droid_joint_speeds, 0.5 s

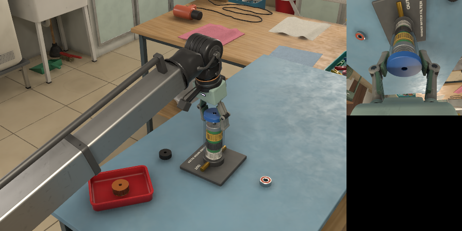R joints 6 106 252 252 0 -94 0, 1019 -109 154, 21 -2 -98, 11 99 0, 58. Torso joints 449. Base. Camera 219 -646 788, 64 55 -54, 63 -77 -4

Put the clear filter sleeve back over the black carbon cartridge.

[0.00, -0.03, -0.005, -0.005, 0.00, 0.03, 0.00, 0.49, 0.000, 0.000, 0.000, 0.000]
